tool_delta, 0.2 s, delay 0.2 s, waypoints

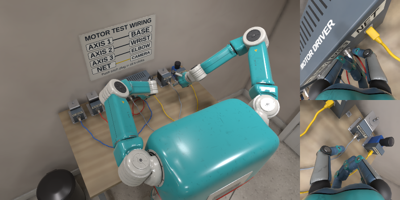R 181 929 924, -33 81 48, 83 1 55, 36, tips 0 -26 122, -17 0 77, 0 23 123, 11 0 99. L -42 1002 896, -28 81 52, 88 0 47, 14, tips 0 16 125, -18 0 77, 0 -11 121, 11 0 98. Base. Camera 1048, 1 76 65, 100 -2 0

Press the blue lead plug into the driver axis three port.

R500500500500500500501t500500500i500500502m500501499r504500493 L500500500500500500486t500484493i500500502m500512494r505500494 B500500500
